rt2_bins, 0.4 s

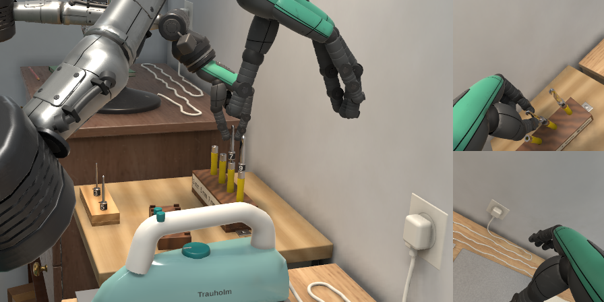R 596 -156 1141, 0 0 -100, 100 0 0, 96, tips 15 -12 123, 21 106 124, 4 106 125, -13 107 122, -28 104 102. L 660 348 959, 1 -8 -100, -99 14 -2, 0, tips 14 -36 125, 16 -58 127, 6 -45 62, -10 -43 56, -22 -42 51. Base. Camera 369 -829 1311, 22 93 -30, 97 -22 4

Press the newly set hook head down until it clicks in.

0 128 128 128 128 128 128 0 128 128 128 128 128 128 128 128 128 128 128 128 128 128 128 113 117 126 127 129 128 209 128 138 128 127 119 127 128 129 133 128 130 132 128 130 132 128 128 128
